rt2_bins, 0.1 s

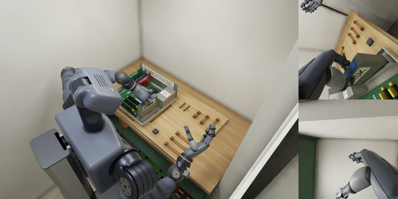R 423 -193 341, 44 58 68, 82 -56 -5, 96, tips 15 -12 123, 21 106 124, 4 106 125, -13 107 122, -28 104 102. L 451 211 153, 50 5 -86, -11 99 0, 20, tips 15 -29 124, 24 -64 125, 6 -64 125, -10 -42 56, -22 -42 51. Base. Camera -81 -491 1088, 43 55 -72, 78 -63 -2

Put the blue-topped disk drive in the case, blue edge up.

0 128 128 128 128 128 128 0 128 128 128 128 128 128 128 128 128 128 128 128 128 128 128 129 128 123 128 128 128 241 128 128 128 128 128 128 128 128 128 128 128 128 128 128 128 128 128 128
